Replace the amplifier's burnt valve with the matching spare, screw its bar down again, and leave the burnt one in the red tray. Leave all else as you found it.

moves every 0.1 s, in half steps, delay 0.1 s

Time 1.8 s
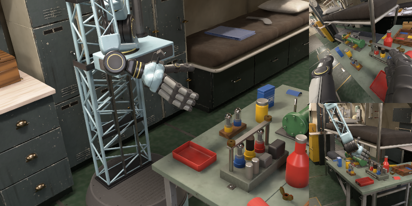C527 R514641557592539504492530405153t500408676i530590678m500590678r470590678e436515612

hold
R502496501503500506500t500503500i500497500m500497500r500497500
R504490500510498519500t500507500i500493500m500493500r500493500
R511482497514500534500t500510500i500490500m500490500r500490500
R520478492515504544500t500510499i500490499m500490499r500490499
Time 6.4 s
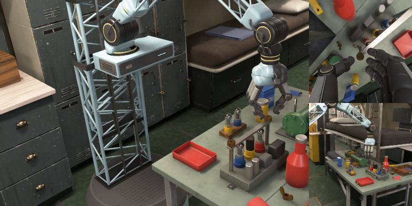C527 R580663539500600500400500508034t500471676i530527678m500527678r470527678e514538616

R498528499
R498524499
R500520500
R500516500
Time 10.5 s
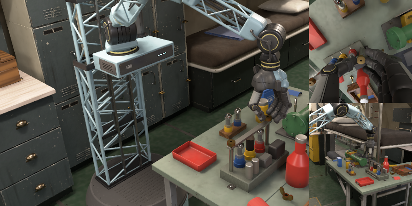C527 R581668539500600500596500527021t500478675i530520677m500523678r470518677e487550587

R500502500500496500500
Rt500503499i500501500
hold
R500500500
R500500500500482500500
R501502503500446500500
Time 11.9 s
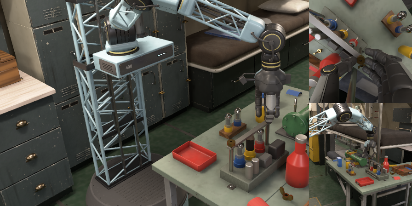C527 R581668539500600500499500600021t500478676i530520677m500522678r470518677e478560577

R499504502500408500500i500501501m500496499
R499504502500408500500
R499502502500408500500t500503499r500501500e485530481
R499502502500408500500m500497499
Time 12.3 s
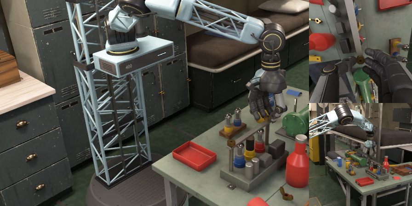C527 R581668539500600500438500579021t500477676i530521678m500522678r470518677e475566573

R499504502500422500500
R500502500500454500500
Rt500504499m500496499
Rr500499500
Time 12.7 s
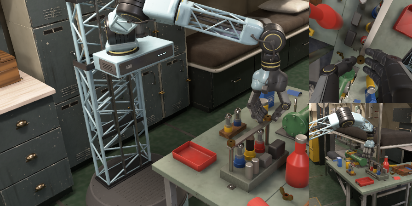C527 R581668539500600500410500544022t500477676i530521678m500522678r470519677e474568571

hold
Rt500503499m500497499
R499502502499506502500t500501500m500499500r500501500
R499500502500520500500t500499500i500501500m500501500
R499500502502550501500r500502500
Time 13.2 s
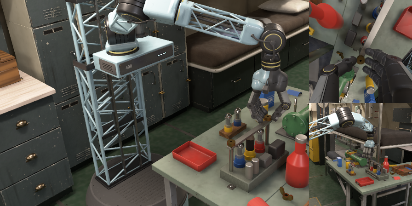C527 R581668539500600500413500549023t500477676i530521678m500523678r470519677e474568572

R497500501502576501500t500499500i500502500m500501500r500502500e523454530
R500498500500590500500t500499500i500502500m500502500r500502500e538432547
R499494502498592499500t500496500i500504500m500504500r500504500
R500496500500592500500r500504500
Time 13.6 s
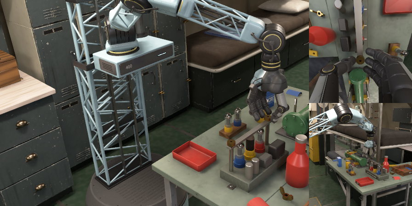C527 R581668539500600500454500589028t500474676i530524678m500525678r470521677e480558579

R498500499500592500500t500497499
R502500501500594500500r500503500
R501498503500596500500i500501500
R500498500500596500500
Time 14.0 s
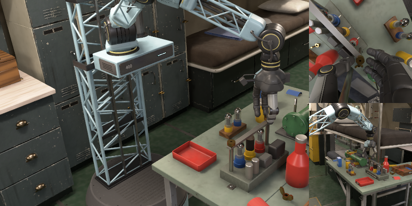C527 R581668539500600500519500598033t500471675i530526678m500527678r470525677e485552584

R499500497500594500500t500500501e521484520
R502498501500594500500r500501501
R500498500502596501500
R500500500500596500500
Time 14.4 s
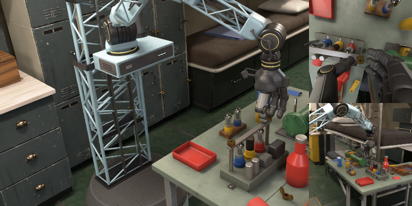C527 R581668539500600500577500564033t500471676i530526678m500527678r470527678e489549589

R502500501500596500500
R499500502500598500500
R500498500500598500500
R501498498500598500500
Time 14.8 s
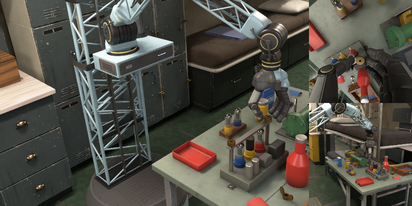C527 R581668539500600500600500509033t500471676i530526678m500527678r470527678e494546593

R500498500500598500500e522488523
R498500499500600500500
R498500499500600500500
R498498499500598500500
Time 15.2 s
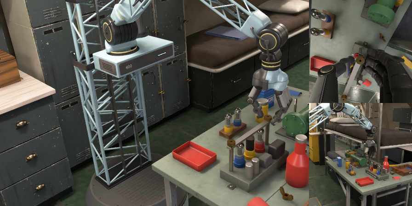C527 R581668539500600500576500435033t500471676i530526678m500527678r470527678e500543600

R500498500500598500500
R499500502500598500500
R500500500500598500500
R498500499500598500500
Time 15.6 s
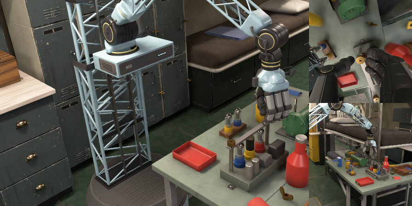C527 R581668539500600500516500401033t500471676i530526678m500527678r470527678e506541606

R498498499500600500500
R500498500500600500500
R502498501500598500500e525498525
R500500500500598500500
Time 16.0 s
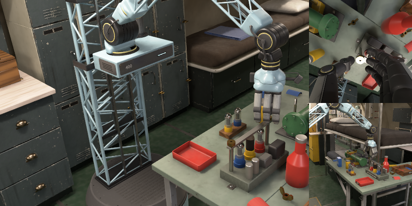C527 R581668539500600500456500410033t500471676i530526678m500527678r470527678e510541610

R498500499500598500500
R500500500500598500500
R499500502500598500500
R497502501500598500500
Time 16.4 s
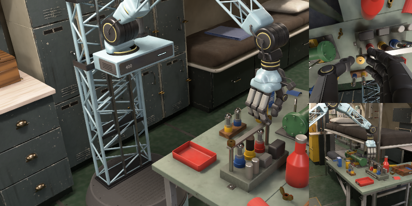C527 R580668539500600500405500468033t500471676i530526678m500527678r470527678e517541617

R498502499500600500500
R500504500502598501500
R502504501501570503500
R500504500499532502500
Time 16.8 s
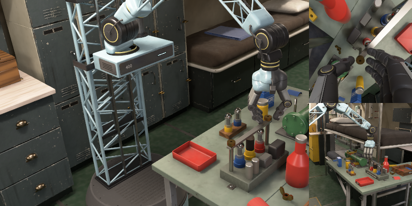C527 R580669539500600500405500531033t500471676i530526678m500527678r470527678e523543622

hold
hold
R499500502500496500500t500502500i500499500m500498500r500498500
R499500502t500505500i500496500m500495500r500495500
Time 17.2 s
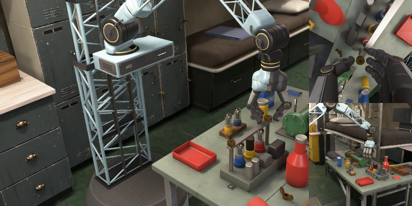C527 R580669539500600500406500534032t500471676i530526678m500527678r470526678e524543622

R499500502500494500500t500506500i500495500m500494500r500494500
R497500501500488500500t500502500i500499500m500499500r500499500
R498500499500456500500t500503499i500499500m500499499r500499499
R498500499500422500500t500506498i500498499m500498499r500498499e471494473
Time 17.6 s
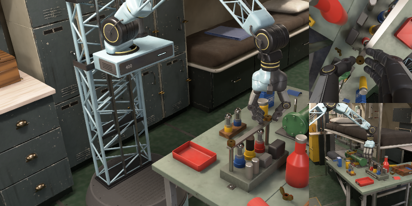C527 R580669539500600500402500521025t500474676i530523678m500523678r470522678e522542621

R500500500500402500500t500508497i500497499m500496499r500496499
R498498499500398500500
R498498499500398500500t500508497i500498499m500496499r500497499
R498498499500398500500t500507498i500498500
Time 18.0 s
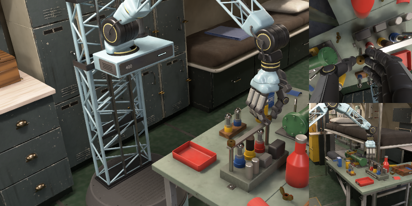C527 R580669539500600500412500452022t500477675i530520677m500521678r470519677e516541616

R498498499500398500500
R498498499500398500500
R499498497500398500500m500495499
R499498497500398500500r500499500e463500467
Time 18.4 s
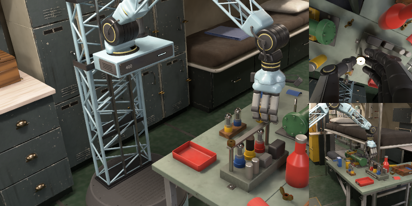C527 R581669539499600500466500406021t500478675i530519677m500522678r470518677e511541610

R499498497501398498500
R499498497501400498500
R499498497500400500500
R499498497498398499500
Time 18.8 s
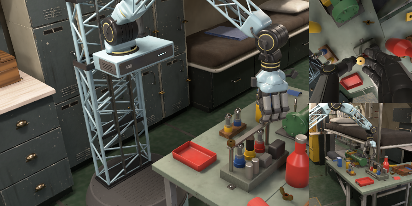C527 R581669539500600500528500404021t500477675i530519677m500522678r470517677e505541605

R499498497500398500500t500505499
R500500500500402500500
R501500498500404500500r500501501
R500500500500402500500t500504499i500501500m500496499
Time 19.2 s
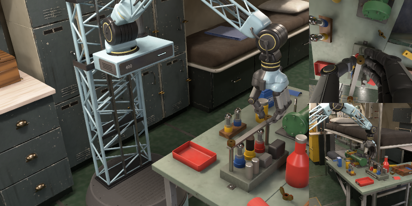C527 R581669539500600500584500446021t500477676i530519677m500522678r470517677e500543600

R502500501500402500500t500503499m500497499e470518466
R502500501500402500500t500502499r500501500
R500502500500402500500t500501499i500501500
R502502501500402500500r500501500
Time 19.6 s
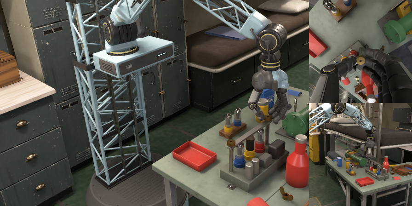C527 R581669539500600500599500512022t500477676i530520677m500522678r470518678e494545594

R502500501500402500500t500503499
R500500500500404500500t500506499i500499500m500496499r500499500
R500502500502404501500t500508498i500498500m500495499r500498500
R502502501500402500500m500495498r500498499
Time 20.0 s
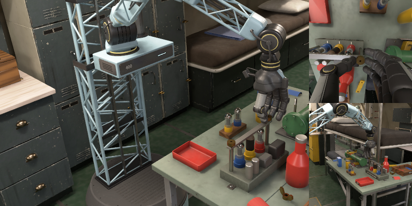C527 R581669539500600500569500573021t500477676i530520677m500522678r470518678e489549589

R502502501500402500500t500506498e475524471
R501500503500404500500t500504499i500501500m500496499r500501500
R501502503500406500500t500502499
R499502502500406500500m500497499
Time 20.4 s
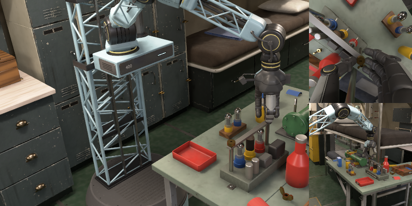C527 R581669539500600500498500600022t500477676i530519677m500522678r470518677e483554582

R499500502500406500500m500496499
R499502502500406500500t500504499m500496499e481528476
R499502502500406500500t500506499i500499500m500495499r500499500
R499502502500406500500
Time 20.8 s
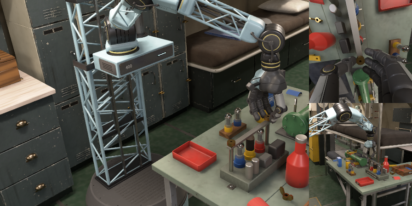C527 R581669539500600500443500582022t500477676i530520677m500521678r470518677e480558579

R499502502500426500500
R499502502500462500500
R499502502t500503499i500501500m500496499r500501500
Rm500497499
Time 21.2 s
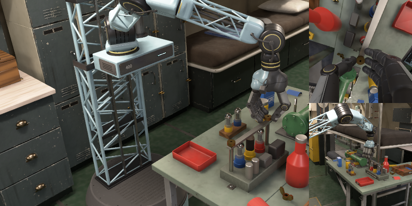C527 R581669539500600500414500552021t500477676i530519677m500521678r470517677e477562576

Rt500502499i500502500r500502500
Rt500501499i500501500m500499499r500501500
R499500502500504500500t500501500i500499500m500500501r500499500
R499498502500526500500t500500501i500499500m500501500r500499500
R500496500500560500500t500499500i500501500m500501500r500501500e511486510
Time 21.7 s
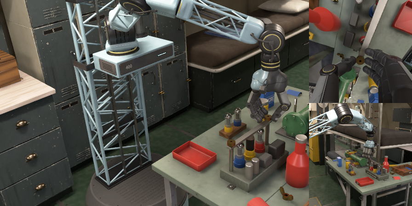C527 R581669539500600500416500554023t500476676i530520677m500522679r470518677e478561576

R500496500500584500500m500501500
R500496500500592500500t500499499i500502500m500502500r500502500
R500498500500594500500t500496499i500505500m500505500r500505500
R500498500500594500500t500496499r500506500
